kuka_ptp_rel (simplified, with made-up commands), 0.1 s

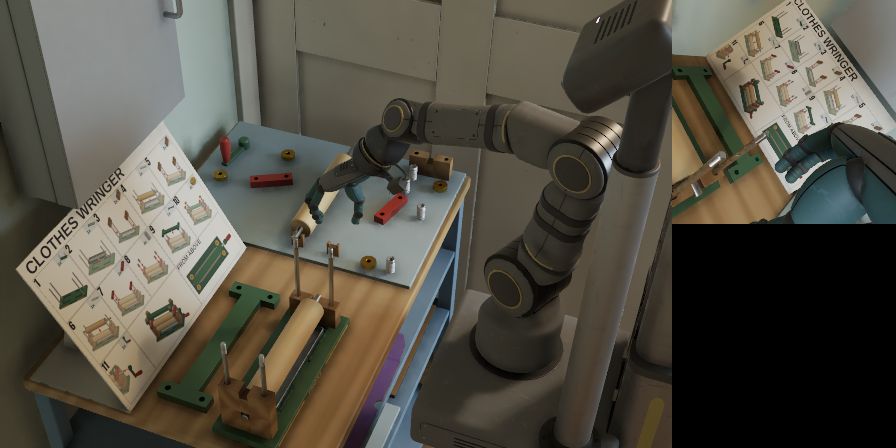R joints 26 -22 6 134 36 42 -58, 381 -33 214, 1 -1 -100, 96 28 1, 46, tips 13 10 105, 18 68 105, 4 69 105. Torso joints 429. Base. Camera -86 1102 1249, 29 -70 -65, -93 -38 -1

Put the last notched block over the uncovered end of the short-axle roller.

PTP_REL {A1 2.58, A2 1.76, A3 -0.27, A4 -0.02, A5 -1.45, A6 -3.00, A7 3.22}
GRIP(46.4)
